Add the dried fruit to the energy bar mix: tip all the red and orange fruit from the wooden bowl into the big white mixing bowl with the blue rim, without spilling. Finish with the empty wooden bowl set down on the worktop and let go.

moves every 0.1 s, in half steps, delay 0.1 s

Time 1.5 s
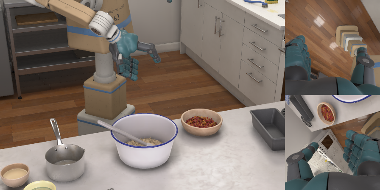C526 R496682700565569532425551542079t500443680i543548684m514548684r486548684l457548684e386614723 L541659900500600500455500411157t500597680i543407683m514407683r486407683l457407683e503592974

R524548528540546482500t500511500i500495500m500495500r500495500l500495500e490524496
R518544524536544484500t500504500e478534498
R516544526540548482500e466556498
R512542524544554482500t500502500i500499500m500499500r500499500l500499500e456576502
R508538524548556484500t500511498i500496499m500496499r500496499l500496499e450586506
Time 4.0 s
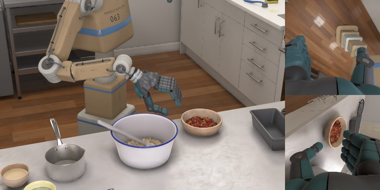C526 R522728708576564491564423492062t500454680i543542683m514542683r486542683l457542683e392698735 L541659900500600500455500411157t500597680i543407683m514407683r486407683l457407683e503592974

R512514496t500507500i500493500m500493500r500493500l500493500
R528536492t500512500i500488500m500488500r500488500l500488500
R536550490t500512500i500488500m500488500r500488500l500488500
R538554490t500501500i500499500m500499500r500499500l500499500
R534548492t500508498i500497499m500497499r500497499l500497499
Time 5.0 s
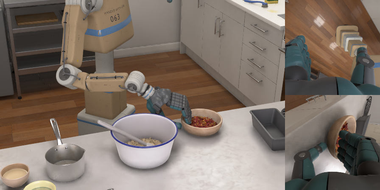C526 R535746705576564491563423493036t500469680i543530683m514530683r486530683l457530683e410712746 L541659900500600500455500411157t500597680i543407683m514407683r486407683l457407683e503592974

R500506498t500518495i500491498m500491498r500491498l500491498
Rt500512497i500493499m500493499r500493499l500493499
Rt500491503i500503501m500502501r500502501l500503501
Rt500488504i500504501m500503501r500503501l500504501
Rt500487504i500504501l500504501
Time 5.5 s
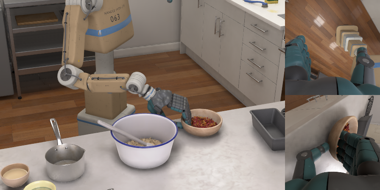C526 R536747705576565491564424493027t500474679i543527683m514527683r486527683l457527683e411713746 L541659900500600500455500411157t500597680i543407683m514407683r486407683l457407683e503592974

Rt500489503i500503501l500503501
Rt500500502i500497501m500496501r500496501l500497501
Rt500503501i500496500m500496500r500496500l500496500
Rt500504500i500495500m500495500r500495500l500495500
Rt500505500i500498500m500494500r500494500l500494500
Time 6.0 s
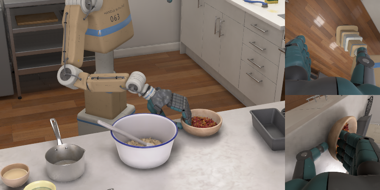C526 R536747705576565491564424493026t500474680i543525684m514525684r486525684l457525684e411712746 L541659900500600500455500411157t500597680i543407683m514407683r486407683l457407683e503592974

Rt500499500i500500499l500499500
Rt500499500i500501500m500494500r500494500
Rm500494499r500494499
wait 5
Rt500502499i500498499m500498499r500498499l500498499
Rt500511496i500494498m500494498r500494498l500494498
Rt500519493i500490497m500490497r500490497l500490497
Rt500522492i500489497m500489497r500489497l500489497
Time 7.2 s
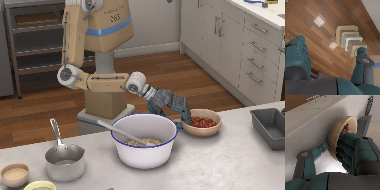C526 R536747705576565491564424493020t500476679i543522683m514522683r486522683l457522683e411713746 L541659900500600500455500411157t500597680i543407683m514407683r486407683l457407683e503592974

Rt500520492
R500492502t500520492
R500488502m500492497r500492497
R500482502
R498474502
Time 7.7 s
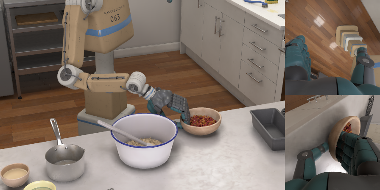C526 R536746705575565491565424493017t500477679i543520683m514520683r486520683l457520683e411712745 L541659900500600500455500411157t500597680i543407683m514407683r486407683l457407683e503592974

R498466502
R498460500
R498458502
R498464502
R500472502
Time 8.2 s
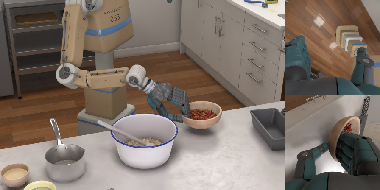C526 R535738705575565491565424493017t500477679i543520683m514520683r486520683l457520683e410709741 L541659900500600500455500411157t500597680i543407683m514407683r486407683l457407683e503592974

R500482500
R498490500
R496494502500500496500
hold
hold
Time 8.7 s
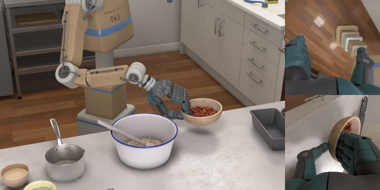C526 R535736705576565491564424493017t500477679i543520683m514520683r486520683l457520683e409708741 L541659900500600500455500411157t500597680i543407683m514407683r486407683l457407683e503592974

R500494502498500498500
R498494500
R492470496
R482440488
R466422472500496498500
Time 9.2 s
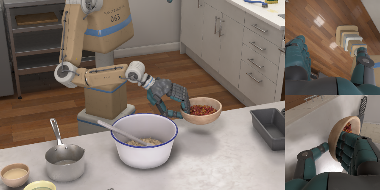C526 R534730704576564491564423493017t500477679i543520683m514520683r486520683l457520683e407705737 L541659900500600500455500411157t500597680i543407683m514407683r486407683l457407683e503592974

R448424454500494498500
R434434442500494498500
R426444438500494498500
R424454436498494500500
R424458434498494502500
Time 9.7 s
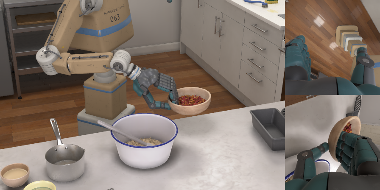C526 R517715689576565495565424497017t500477679i543520683m514520683r486520683l457520683e390677723 L541659899500600500455500411157t500597680i543407683m514407683r486407683l457407683e503592974

R424462436496494506500
R422462436494494508500
R422464438494496510500
R420468435494496510500
R420472437494496512500
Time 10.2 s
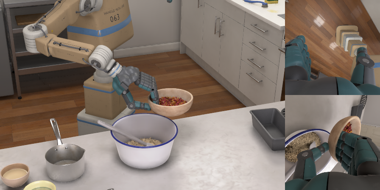C526 R496707670570571497571430504017t500477679i543520683m514520683r486520683l457520683e381652720 L541659899500600500455500411157t500597680i543407683m514407683r486407683l457407683e503592974

R418472437494496512500
R420474439492496514500
R418476437490496514500
R418478437490496516500
R416478439490496518500
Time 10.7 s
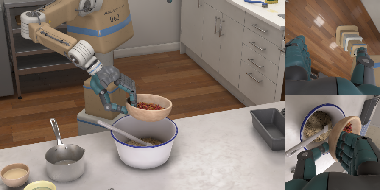C526 R474701651560580494580441513017t500477679i543520683m514520683r486520683l457520683e381641719 L541659899500600500455500411157t500597680i543407683m514407683r486407683l457407683e504592974

R418480441490496518500
R418482441488496520500
R430482452486496524500
R448480462482496528500
R482476480478494530500
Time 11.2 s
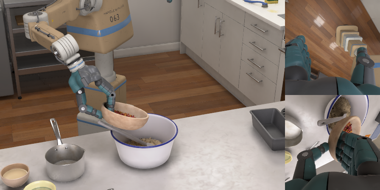C526 R455697635543589486589461524016t500478679i543520683m514520683r486520683l457520683e386641717 L541659899500600500455500411157t500597680i543407683m514407683r486407683l457407683e504592974

R514472498476490534500
R534470510474488534500
R538470512472488532500
R536472514472490532500
R536474518472490530500
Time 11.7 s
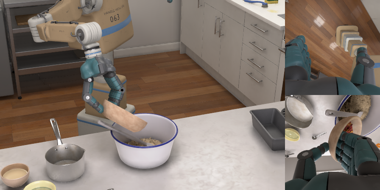C526 R461691635516593466592498538016t500478679i543520683m514520683r486520683l457520683e393646715 L541659899500600500455500411157t500597680i543407683m514407683r486407683l457407683e504592974

R536476520472490528500
R534478522472490528500
R532480524474490526500
R530484524476492524500
R526484524476494522500
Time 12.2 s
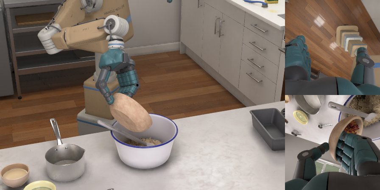C526 R470686640497583444585532543015t500479679i543520683m514520683r486520683l457520683e403658714 L541659899500600500455500411157t500597680i543407683m514407683r486407683l457407683e504592974

R526484524476494522500
R526484526474494522500
R526484528474494522500t500517493i500492497l500491497
R524488528474494520500
R524490528472494520500
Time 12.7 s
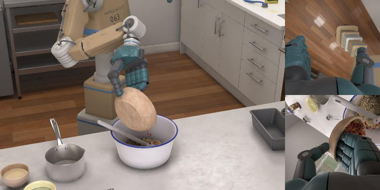C526 R477683646485565426573558537015t500479679i543519683m514519683r486519683l457520683e415674717 L541659899500600500455500411157t500597680i543407683m514407683r486407683l457407683e503592974

R522492528472494522500
R520492526472494520500
R518494526472494518500
R516496526470494518500
R514500526470494518500
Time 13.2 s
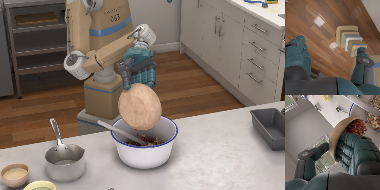C526 R483682652481541411558578523015t500479679i543519683m514519683r486519683l457519683e424693727 L541659899500600500455500411157t500597680i543407683m514407683r486407683l457407683e503592974

R514502526472492518500
R512504524472492516500
R512506524472492516500
R510510526470492516500
R510514528468490516500
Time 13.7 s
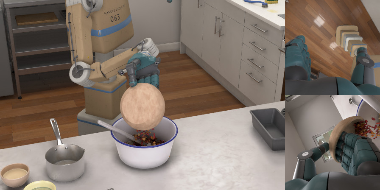C526 R487684658483514402544590505015t500479679i543519683m514519683r486519683l457519683e425709742 L541659900500600500455500411157t500597680i543407683m514407683r486407683l457407683e503592974

R510520530466488516500
R508524530462488518500
R508528532462488518500
R506530532464488516500
R504530528466488514500
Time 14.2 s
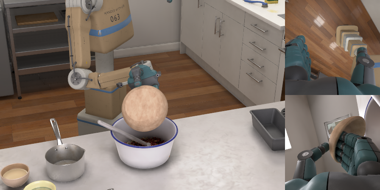C526 R490691666494479402530593478014t500479679i543519683m514519683r486519683l457519683e419722761 L541659900500600500455500411157t500597680i543407683m514407683r486407683l457407683e503592974

R502530524468490512500
R502518516478494508500
R500504506
R498494502
hold
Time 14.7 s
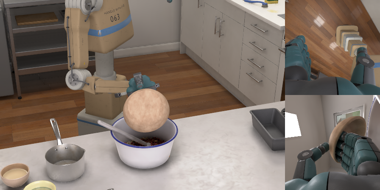C526 R491695670500464407526590465014t500479679i543519683m514519683r486519683l457519683e416725767 L541659900500600500455500411157t500597680i543407683m514407683r486407683l457407683e503591974

hold
R496496500
R496494500
R494494500
R494494500
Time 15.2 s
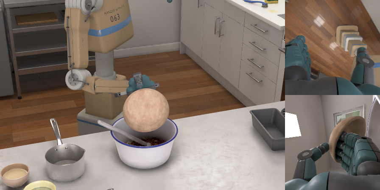C526 R491695670500464407526590465014t500479679i543519683m514519683r486519683l457519683e416725767 L541659900500600500455500411157t500597680i543407683m514407683r486407683l457407683e503592974

hold
hold
hold
hold
R498494502498498500500
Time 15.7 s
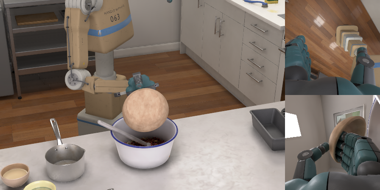C526 R490695670500464407526590465014t500479679i543519683m514519683r486519683l457519683e416725766 L541659900500600500455500411157t500597680i543407683m514407683r486407683l457407683e503592974

hold
hold
hold
R498498500
hold
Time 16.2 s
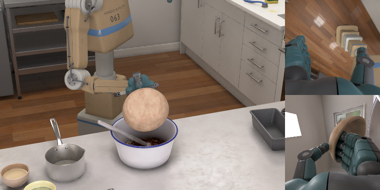C526 R490695670501464407526590465014t500479679i543519683m514519683r486519683l457519683e415725766 L541659900500600500455500411157t500597680i543407683m514407683r486407683l457407683e503592974

hold
hold
hold
hold
hold
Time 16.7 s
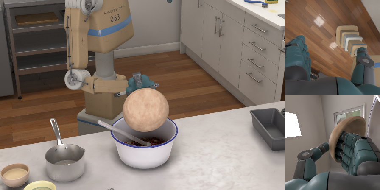C526 R491695670501464407526590465014t500479679i543519683m514519683r486519683l457519683e415725766 L541659900500600500455500411157t500597680i543407683m514407683r486407683l457407683e503592974

hold
hold
hold
hold
hold
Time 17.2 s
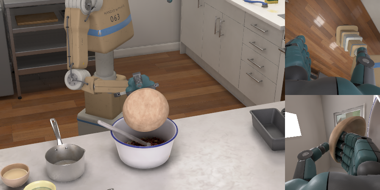C526 R491695670501464407526590465014t500479679i543519683m514519683r486519683l457519683e415725766 L541659900500600500455500411157t500597680i543407683m514407683r486407683l457407683e503592974

hold
hold
hold
R508482504510502486500
R518468508522502470500
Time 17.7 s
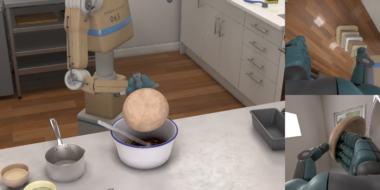C526 R491694670499467406529590468014t500479679i543519683m514519683r486519683l457519683e417725766 L541659900500600500455500411157t500597680i543407683m514407683r486407683l457407683e503592974

R528458514528502460500
R530460516532504454500
R532462516536502452500
R532468516536500452500
R532474518536500452500
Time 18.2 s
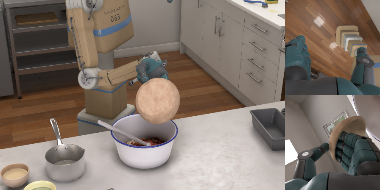C526 R500686674491501400565576495014t500479679i543519683m514519683r486519683l457519683e435721762 L542659900500600500455500411157t500597680i543407683m514407683r486407683l457407683e503592974

R532482520538500454500
R536492520540498454500
R538498522540498454500
R540508524540498456500
R542518528542496458500
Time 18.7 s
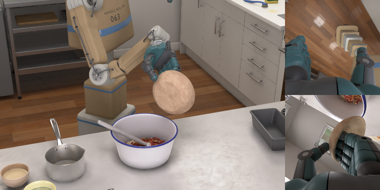C526 R511686680501540408590540519014t500479678i543519683m514519683r486519683l457519683e447712752 L541659900500600500455500411157t500597680i543407683m514407683r486407683l457407683e503592974

R542530530546496460500
R542540530548498460500
R542554532548498462500
R542566534550498464500
R540576536552500466500
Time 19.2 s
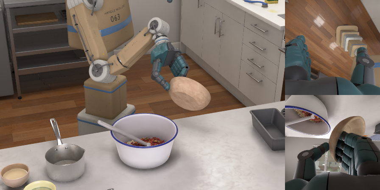C526 R524700690523572434596496528014t500479678i543519683m514519683r486519683l457519683e445704742 L541659900500600500455500411157t500597680i543407683m514407683r486407683l457407683e503592974

R538584536552502466500
R532592536552504468500
R526598532550506472500
R522598530546506474500
R518592526542508476500
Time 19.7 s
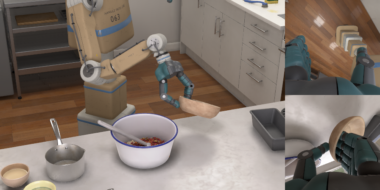C526 R534725700541586470591461513014t500479678i543519683m514519683r486519683l457519683e436706740 L541659900500600500455500411157t500597680i543407683m514407683r486407683l457407683e503592974

R512578522534508482500
R506566516526506486500
R504556512520504488500
R502548510516504490500
R498536506
